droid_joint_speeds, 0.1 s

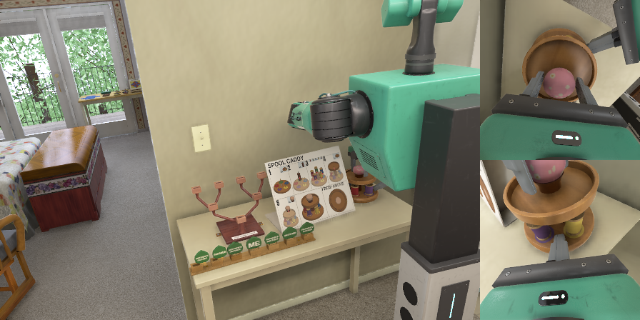R joints 11 47 -44 92 -78 28 -72, 527 -214 40, 42 73 -54, 87 -49 2, 0. L joints 77 -7 -110 66 -95 67 3, 563 -144 124, 1 -1 -100, -95 -30 0, 66. Torso joints 787. Base. Camera -795 676 849, 91 -17 -38, -21 -97 -9

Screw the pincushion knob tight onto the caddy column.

[0.00, 0.00, 0.00, 0.00, 0.00, 0.00, 0.00, 1.00, -0.03, 0.00, 0.06, -0.03, -0.03, 0.07, 2.01, 0.40, 0.000, 0.000, 0.000, 0.00]
